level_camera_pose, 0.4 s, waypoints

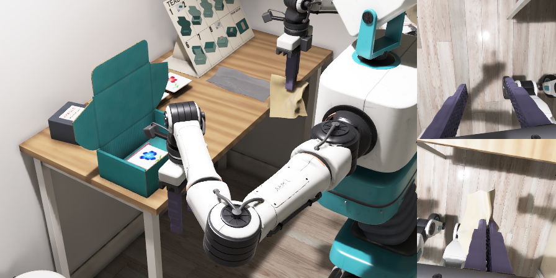R 237 878 1540, 0 100 0, 56 0 83, 3. L -53 908 1008, -1 100 0, 46 1 89, 64. Base. Camera 1106, 0 57 82, 100 0 0
R559719635500600500556500583003 L487727502499600500546501589064 B500500500

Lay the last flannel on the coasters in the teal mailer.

R559720635500600500556500583002 L487727502500600499546501589064 B609500503
